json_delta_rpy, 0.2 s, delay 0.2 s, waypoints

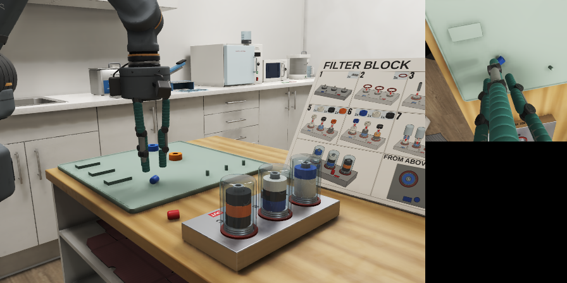R 416 -51 61, 1 0 -100, 84 55 0, 33. Base. Camera 40 -687 267, 64 74 -22, 75 -66 -2

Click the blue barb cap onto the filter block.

{"arm": {"position": {"x": 0.9, "y": 4.4, "z": -22.0}, "rotation": {"roll": 0.0, "pitch": -0.1, "yaw": 0.0}}, "base": {"forward": 0.0, "left": 0.9, "turn_left": 0.0}}
